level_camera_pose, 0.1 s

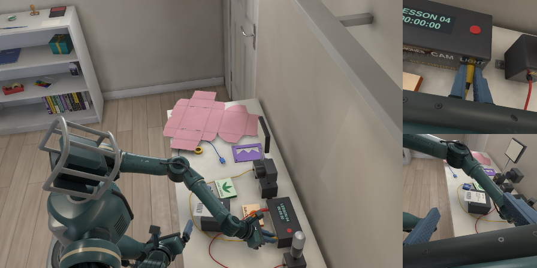R -158 1041 676, 19 39 90, 92 -40 -2, 110. L 188 1298 784, 76 63 11, 12 3 -99, 13. Base. Camera 1342, -4 68 73, 100 7 0
R461760419519539590592460498110 L547825446576563511512503401013 B500500500

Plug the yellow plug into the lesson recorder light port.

L547825446576564511512502401010
